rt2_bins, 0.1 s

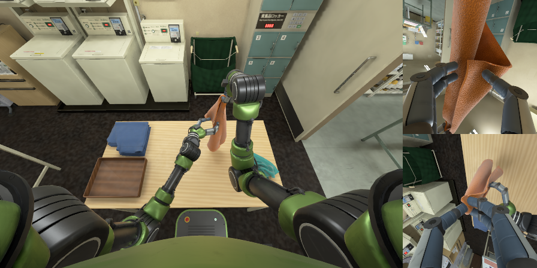R 597 -110 1386, 41 9 -91, -91 1 -41, 0, tips 0 -11 145, 12 3 146, -12 5 147. L 604 -64 1186, 66 -73 -17, 72 68 -9, 44, tips 0 31 146, 12 -30 146, -12 -29 146. Base. Head 0 57. Camera 125 0 1831, 53 0 -85, 0 -100 0

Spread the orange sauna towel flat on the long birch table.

0 128 128 128 128 128 128 255 128 128 128 128 128 128 128 128 128 128 128 128 128 128 128 167 128 128 128 128 128 128 128 128 128 128 128 128 128 128
